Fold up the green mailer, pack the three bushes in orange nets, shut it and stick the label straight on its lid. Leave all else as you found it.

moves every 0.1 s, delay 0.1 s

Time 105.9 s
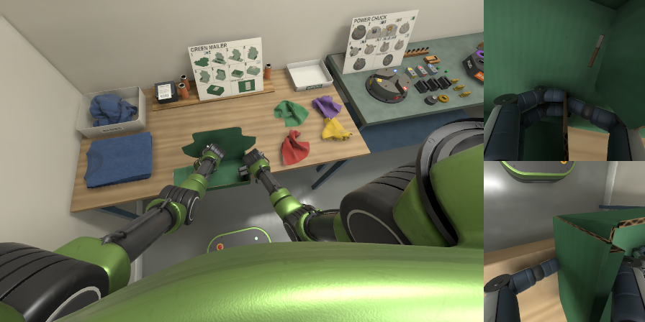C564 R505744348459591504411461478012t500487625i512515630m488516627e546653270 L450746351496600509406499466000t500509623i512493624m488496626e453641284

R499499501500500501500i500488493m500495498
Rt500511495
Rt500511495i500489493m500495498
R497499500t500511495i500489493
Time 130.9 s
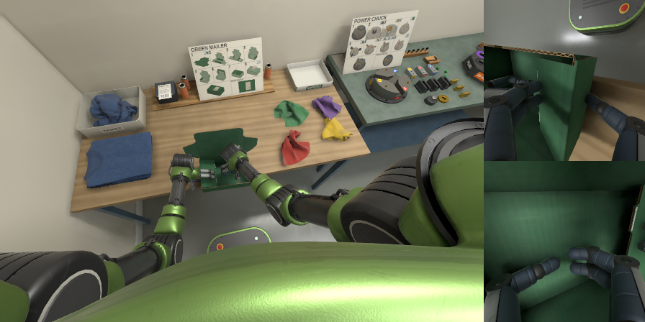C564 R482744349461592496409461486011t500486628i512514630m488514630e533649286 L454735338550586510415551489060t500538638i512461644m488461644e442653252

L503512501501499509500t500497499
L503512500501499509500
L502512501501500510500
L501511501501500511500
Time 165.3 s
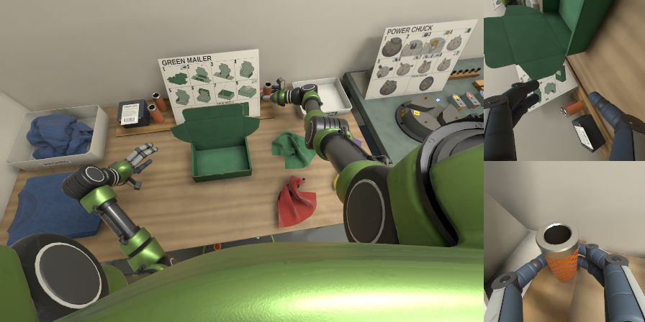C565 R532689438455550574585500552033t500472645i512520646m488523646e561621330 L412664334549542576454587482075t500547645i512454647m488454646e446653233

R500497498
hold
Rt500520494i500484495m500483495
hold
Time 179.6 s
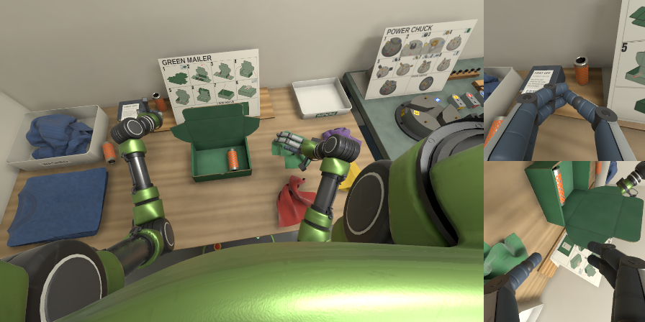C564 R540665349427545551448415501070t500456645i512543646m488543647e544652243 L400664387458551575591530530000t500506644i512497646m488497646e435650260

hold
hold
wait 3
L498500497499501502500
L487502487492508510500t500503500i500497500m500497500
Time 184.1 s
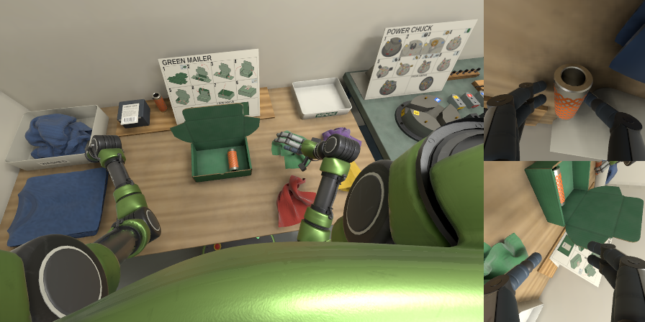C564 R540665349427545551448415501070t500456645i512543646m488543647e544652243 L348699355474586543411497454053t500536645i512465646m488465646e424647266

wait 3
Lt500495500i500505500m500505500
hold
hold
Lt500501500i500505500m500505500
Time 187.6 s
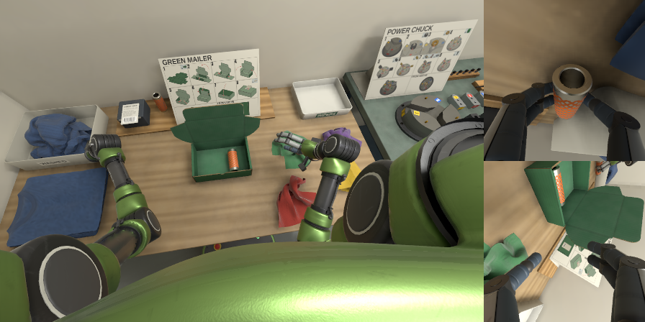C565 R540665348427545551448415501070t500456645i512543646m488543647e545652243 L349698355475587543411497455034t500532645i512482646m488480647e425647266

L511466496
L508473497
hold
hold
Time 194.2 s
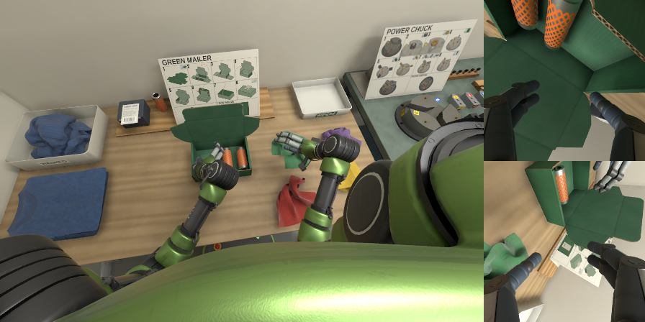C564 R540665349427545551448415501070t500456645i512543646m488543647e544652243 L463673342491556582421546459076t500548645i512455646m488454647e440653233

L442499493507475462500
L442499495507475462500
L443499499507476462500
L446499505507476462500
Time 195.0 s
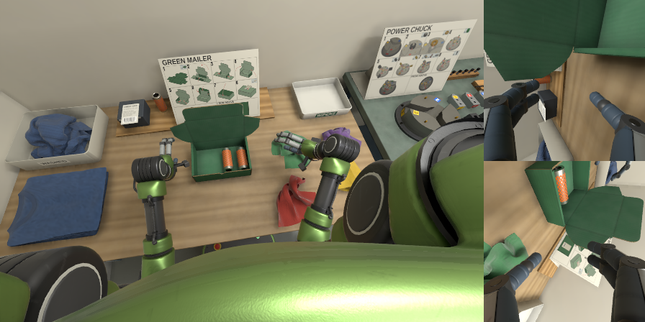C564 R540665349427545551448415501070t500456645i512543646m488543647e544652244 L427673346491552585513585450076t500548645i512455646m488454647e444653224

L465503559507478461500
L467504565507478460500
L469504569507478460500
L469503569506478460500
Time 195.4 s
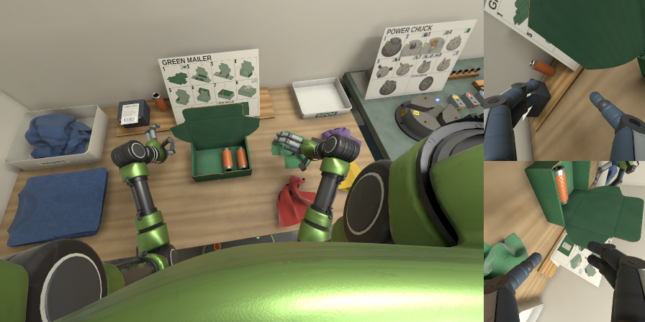C564 R540665349427545551448415501070t500456645i512543646m488543647e544652243 L416675365492549587560572465076t500548645i512455646m488454647e441653241

L470503570506479460500
L470503570506479459500
L471504570507480459500
L471504568506480460500
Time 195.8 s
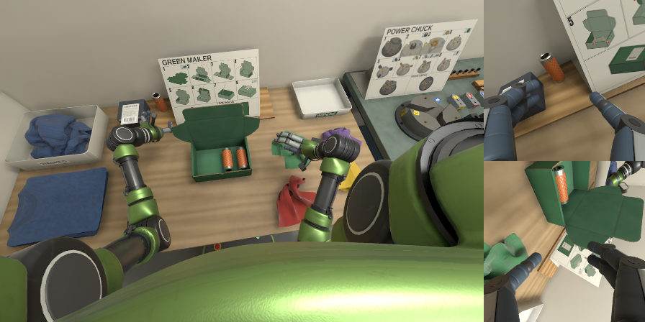C564 R540665349427545551448415501070t500456645i512543646m488543647e544652243 L407676385492547588589544485076t500548645i512455646m488454647e432650261

L476503556505483467500
L482502542504487475500
L490501524
hold
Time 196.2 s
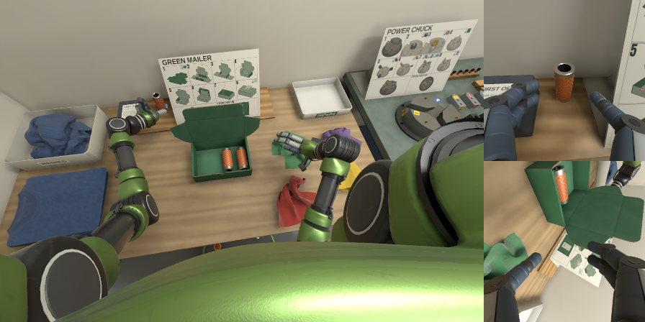C565 R540665348427545551448415501070t500456645i512543646m488543647e544652243 L398677405493545589600506505076t500548645i512455646m488454647e423642277

L500500503501499498500
hold
hold
L501499499
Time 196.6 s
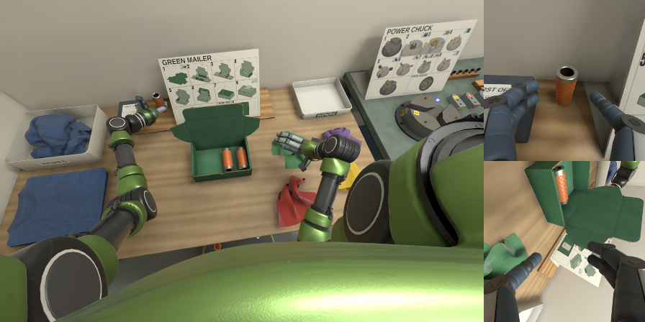C564 R540665349427545551448415501070t500456645i512543646m488543647e544652243 L397677408493544590600500508076t500548645i512455646m488454647e421640280

L500503506499499500500t500495500i500505500m500505500
L500510517497496500500
L499517527496495500500t500495500i500505500m500505500
L499521529497496500500t500495500i500505500m500505500
L498521526t500495500i500505500m500505500
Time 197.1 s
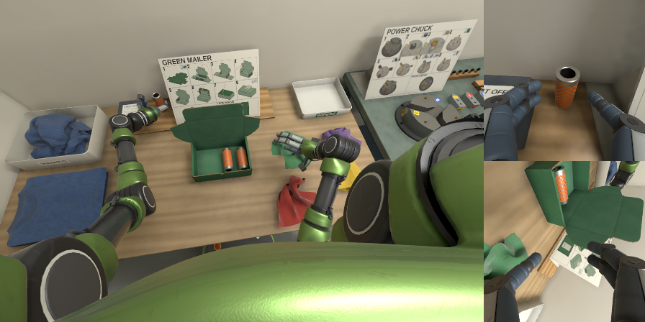C564 R540665349427545551448415501070t500456645i512543646m488543647e544652243 L397679411491545589599500510069t500544645i512458646m488458647e421638284

L498519521t500495500i500505500m500505500
L498513514t500495500i500505500m500505500
L499507507t500495500i500505500m500505500
Lt500495500i500505500m500505500
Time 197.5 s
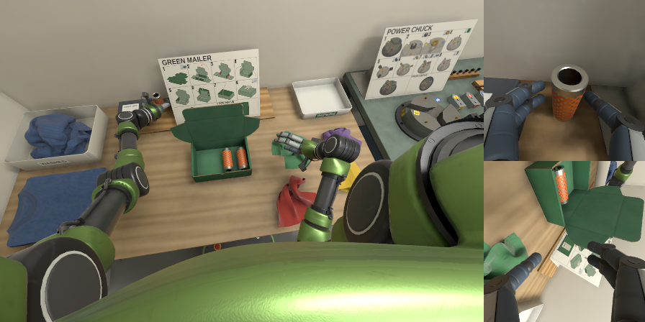C564 R540665348427545551448415501070t500456645i512543646m488543647e544652243 L396687420488547588599500513057t500538645i512464647m488464647e417628295

Lt500495500i500505500m500505500
Lt500495500i500505500m500505500
L501499499t500495500i500505500m500505500
Lt500495500i500505500m500505500
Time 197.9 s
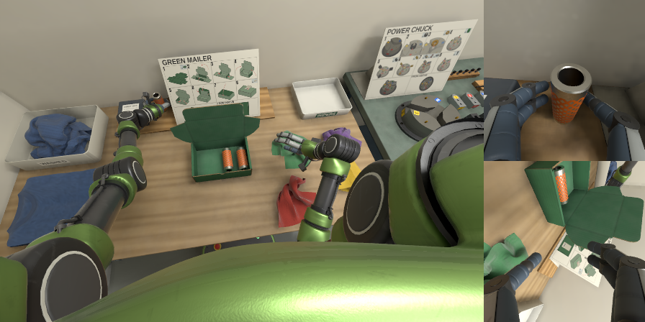C564 R540665348427545551448415501070t500456645i512543646m488543647e544652243 L396688421489547588599500513047t500533645i512469647m488468647e416626297

Lt500501500i500505500m500505500
Lt500501500i500505500m500505500
Lt500502500i500505500m500505500
Li500505500m500501500
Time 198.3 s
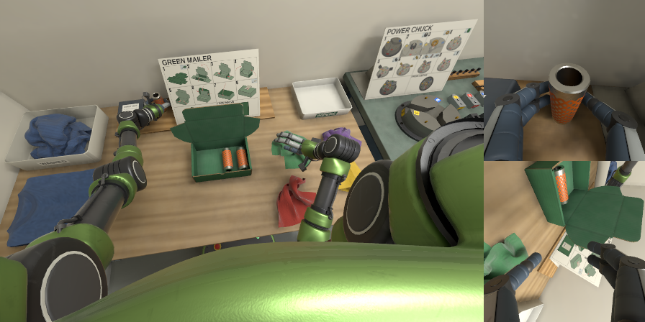C564 R540665348427545551448415501070t500456645i512543646m488543647e544652243 L396688421489547588599500513039t500530645i512475647m488474647e416626298

Li500505500m500499500
Li500505500
Li500505500
Lt500495499i500504499m500505499
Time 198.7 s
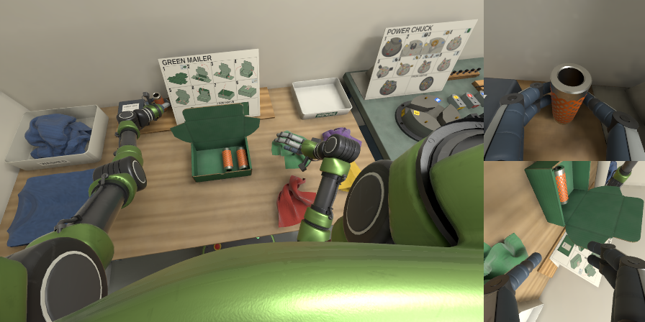C564 R540665348427545551448415501070t500456645i512543646m488543647e544652243 L396688421489547588599500513037t500531645i512480647m488475647e416626298

Lt500487497i500509497m500511497
Lt500488497i500508497
Lt500488497i500509497
L501498498t500486496i500510496m500510497
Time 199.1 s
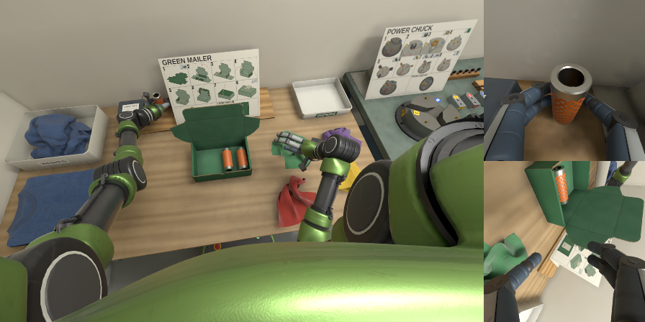C564 R540665348427545551448415501070t500456645i512543646m488543647e544652243 L396688421489547588599500513033t500529645i512481647m488477646e416626298

L501497498t500484495i500512495m500512496
Lm500513496
Lt500482495i500514495m500514496
Lt500481495i500515495m500515496
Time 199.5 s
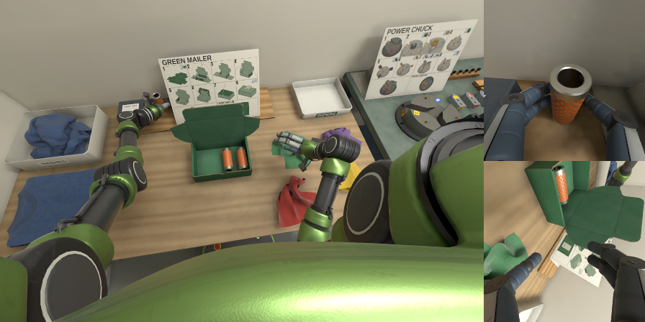C565 R540665348427545551448415501070t500456645i512543646m488543647e544652243 L396688421489547587599500513032t500528644i512482646m488477646e417627297

Lt500479493i500517494m500517495
Lt500477492i500518493m500519494
hold
L501494498
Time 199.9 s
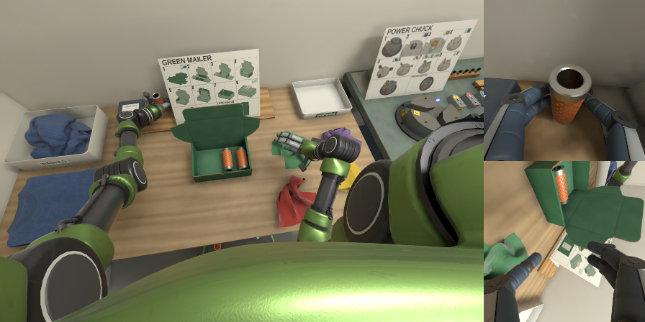C565 R540665348427545551448415501070t500456645i512543646m488543647e544652243 L396688421489547587599500513031t500528644i512482646m488477646e417627297

L501489498
L500479498
L500467497
L500454492t500482494i500513495m500522492
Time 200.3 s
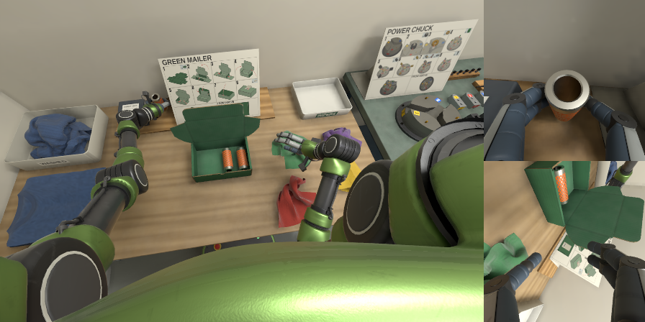C565 R540665348427545551448415501070t500456645i512543646m488543647e544652242 L396685421489547587599500513022t500523643i512488644m488478646e418628295

L501446486499501502500t500493499i500506500m500510498
L505447473498505509500t500493499i500507499m500507499
L507460466497507513500t500509508i500494506m500493507
L506478473t500508507i500495505m500494506
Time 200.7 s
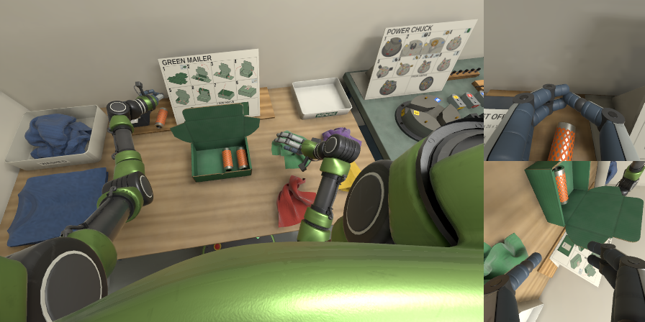C564 R540665348427545551448415501070t500456645i512543646m488543647e544652243 L396670418489547587599503511000t500506639i512499642m488497641e420635288

L503489485t500506505i500497504m500496504
L501496495499501502500t500499502i500501502m500502502
Lt500496500m500504500
Lt500495500
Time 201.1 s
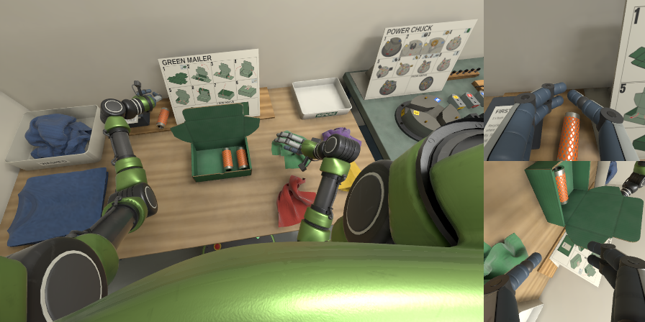C564 R540665349427545551448415501070t500456645i512543646m488543647e544652243 L398664411489548587599512506002t500513645i512495647m488492647e422639283

L500499499t500495500
Lt500495500
L501500497499500500500t500499500i500499500m500499500
L502505493494501500500t500509501i500490501m500490501
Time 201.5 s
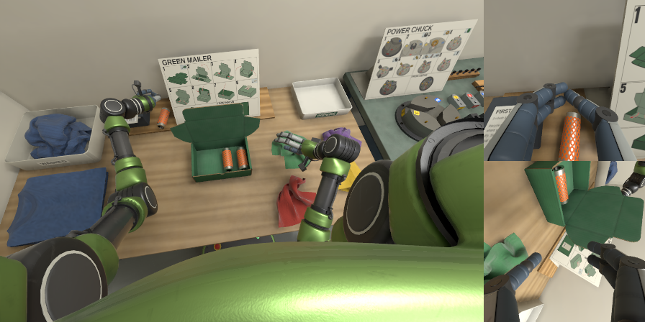C564 R540665348427545551448415501070t500456645i512543646m488543647e544652243 L398664411489549587599512506000t500507646i512496647m488495647e422639283

L503510489489502499500t500516500i500483500m500480501
L503513487486503499500t500527500i500471500m500476500
L503515485485503499500t500522499m500479499
L504515485484503500500m500485499
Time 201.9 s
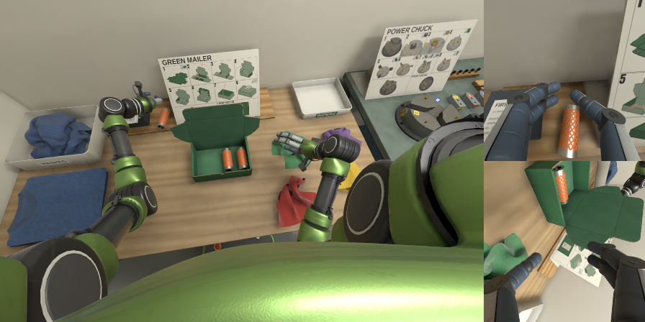C564 R540665348427545551448415501070t500456645i512543646m488543647e544652243 L399667408490557582599512503023t500521646i512482647m488480647e422638283

L504516484484503500500i500493499
L505515484484503500500t500502500
L504516484484502500500
L504516484484502501500
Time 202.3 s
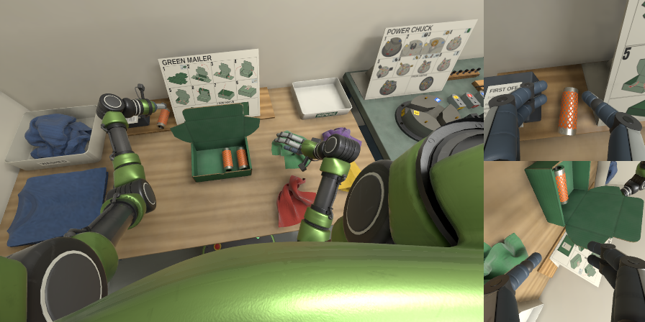C564 R540665348427545551448415501070t500456645i512543646m488543647e544652243 L400673403493570571599512498053t500536645i512466647m488466647e421637285

L505516484484501502500
L505516485484501502500
L505515485484501503500
L503512488487501502500
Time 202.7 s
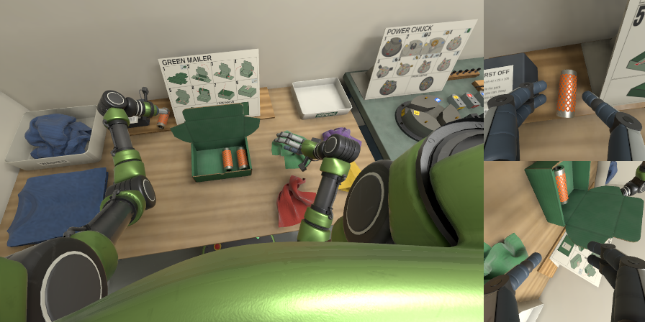C564 R540665348427545551448415501070t500456645i512543646m488543647e544652243 L401678399493580559599512494054t500536645i512465647m488465646e421636288

L502508491491500502500
L502505494495500501500
hold
L501500498499500500500
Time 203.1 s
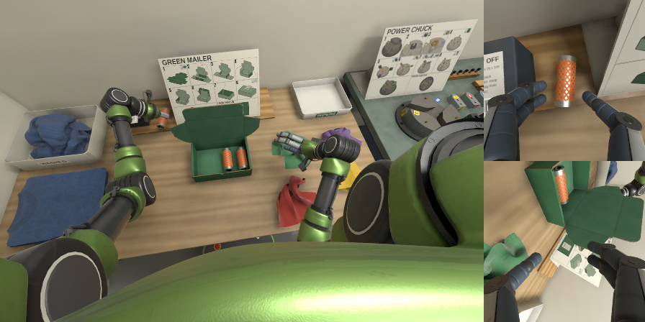C564 R540665348427545551448415501070t500456645i512543646m488543647e544652243 L402683395492588547599514492054t500536645i512465647m488465646e421634289

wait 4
L500499500
hold
hold
hold
L499510505
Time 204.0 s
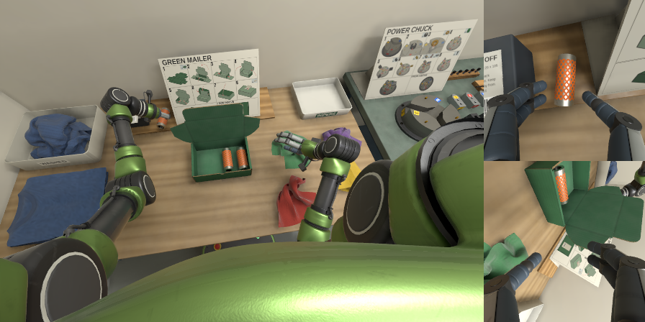C564 R540665348427545551448415501070t500456645i512543646m488543647e544652243 L402683395492588546599514492054t500536645i512465647m488465646e421634290

L498521511500499500500
L497529515
L497530515
L498526513
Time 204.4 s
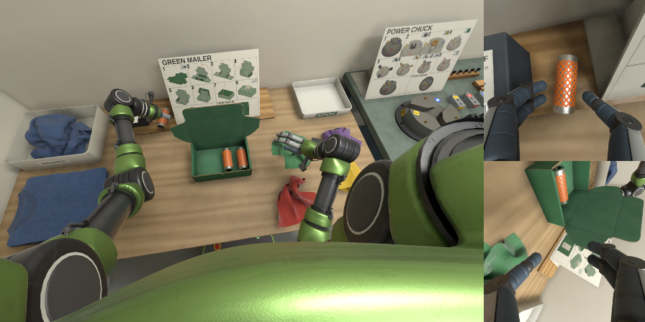C564 R540665349427545551448415501070t500456645i512543646m488543647e544652243 L401688398491588546599514492054t500536645i512465647m488465646e420632293

L499521510
L499513505
hold
L500501500
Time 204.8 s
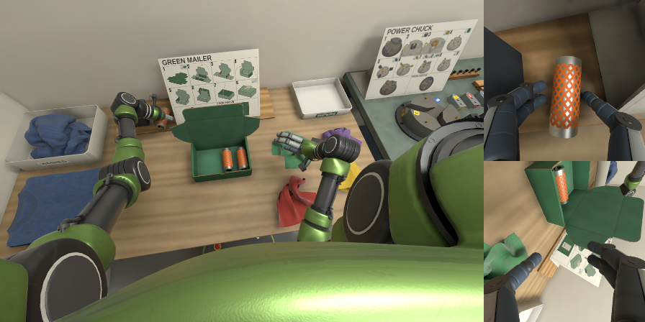C565 R540665348427545551448415501070t500456645i512543646m488543647e544652243 L401696402491588546599514492054t500536645i512465647m488465646e419627298

hold
hold
hold
Lt500495500i500505500m500505500
hold
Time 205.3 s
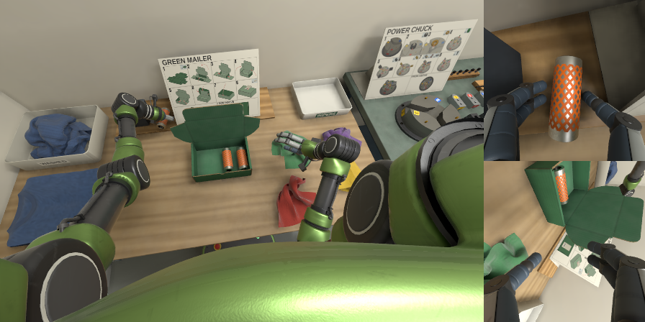C564 R540665348427545551448415501070t500456645i512543646m488543647e544652243 L401697402491588546599514492054t500536645i512465647m488465646e419626299

Lt500495500i500505500m500505500
Lt500495500i500505500m500505500
Lt500498500i500505500m500505500
Lt500500499i500505500m500505500
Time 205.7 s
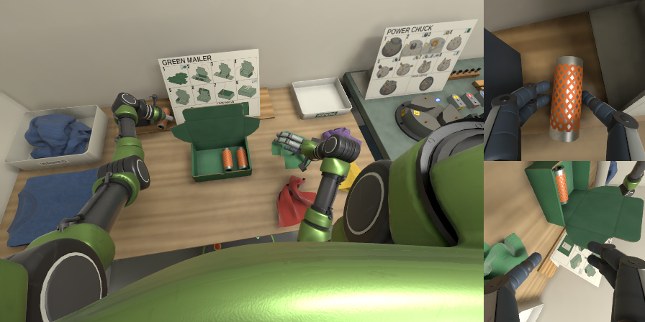C564 R540665348427545551448415501070t500456645i512543646m488543647e544652243 L401697402491588546599514492044t500531646i512470647m488470647e419626299

Lt500501500i500505500m500505500
Li500505500m500505500
Li500502500m500505500
Li500499500m500505500
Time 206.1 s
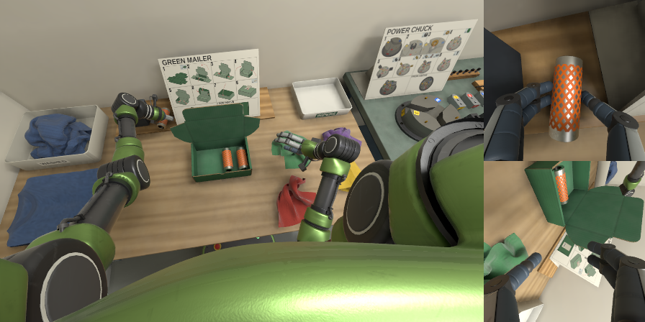C564 R540665348427545551448415501070t500456645i512543646m488543647e544652243 L401697402491588546599514492039t500532645i512475647m488476647e419626299

Li500499500m500505500
Lt500494499i500505499m500503499
Lt500485496i500512497m500510497
Lt500476492i500519494m500516494
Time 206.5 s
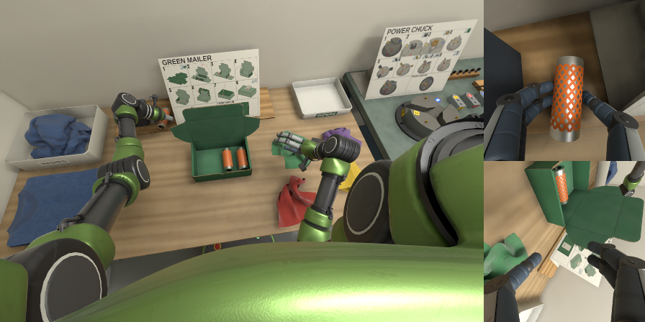C564 R540665348427545551448415501070t500456645i512543646m488543647e544652243 L401697402491588546599514492038t500532646i512476647m488479647e419626299

Lt500475491i500519493m500518493
Lt500475492i500520493m500519493
Lt500476492
hold
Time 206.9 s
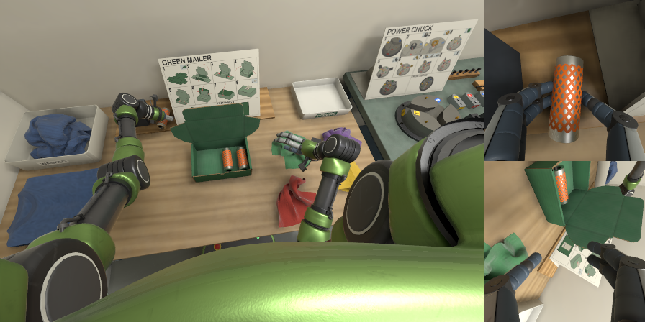C565 R540665348427545551448415501070t500456645i512543646m488543647e544652243 L401697402491588546599514492033t500529645i512477646m488480647e419626298

hold
hold
hold
L500496499
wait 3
L501492499
L501488498
L501481498
L501475497
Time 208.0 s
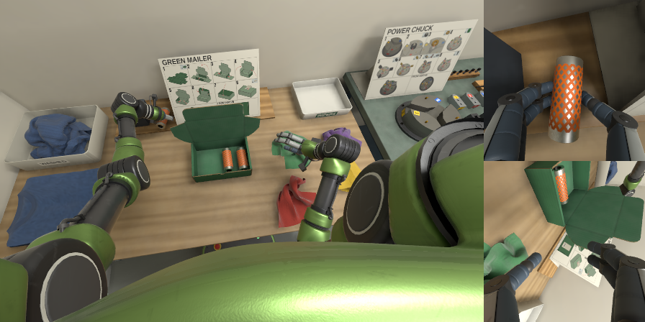C565 R540665348427545551448415501070t500456645i512543646m488543647e544652242 L401696402491588546599514492033t500529645i512477647m488480647e419626298

L501469494
L501469493
L501476494
hold
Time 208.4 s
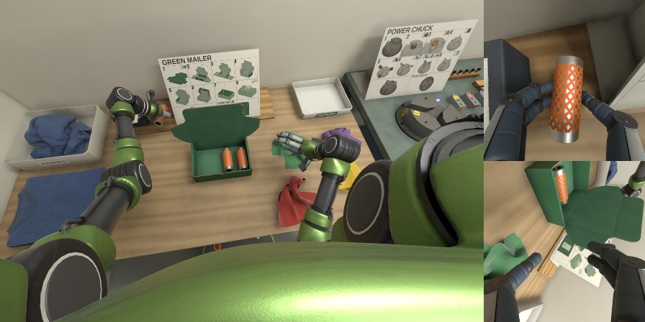C565 R540665348427545551448415501070t500456645i512543646m488543647e544652242 L401689401491588546599514492033t500529645i512477647m488480647e420629296

hold
hold
hold
hold
hold
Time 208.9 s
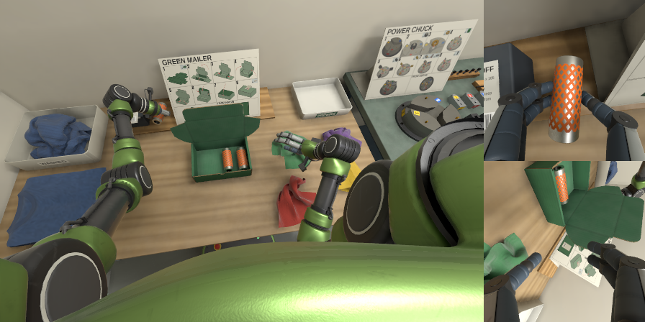C565 R540665348427545551448415501070t500456645i512543646m488543647e544652242 L401685400491588546599514492033t500529645i512477647m488480647e420629295

Lm500520492
hold
L501498499
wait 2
L501497498
hold
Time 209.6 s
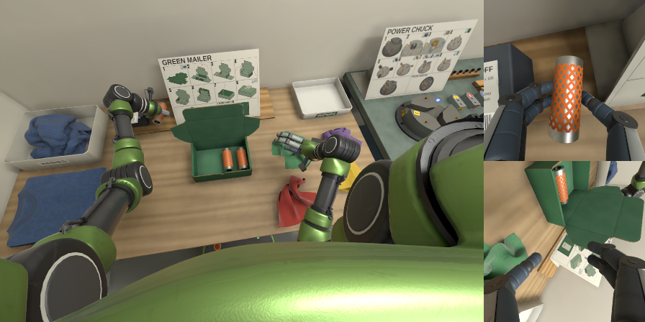C565 R540665348427545551448415501070t500456645i512543646m488543647e544652242 L401685400491588546599514492033t500529645i512477647m488480646e420629295

hold
L509477492
L516460484501499500500
L517456466503499499500
L513465448504498498500
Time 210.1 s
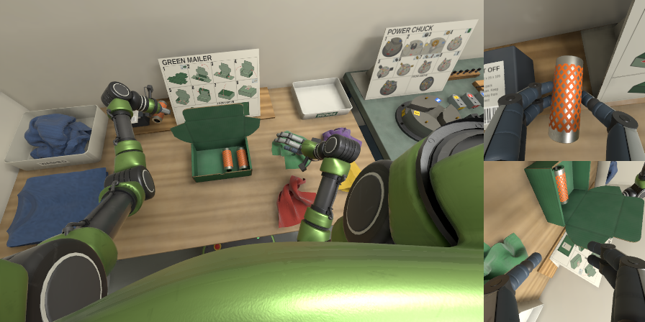C565 R540665348427545551448415501070t500456645i512543646m488543647e545652242 L404678398491588547599514493033t500529645i512477647m488480646e422632293

L507478434504498497500
L503486428505497497500
L501492426505497497500
L500495426505497498500
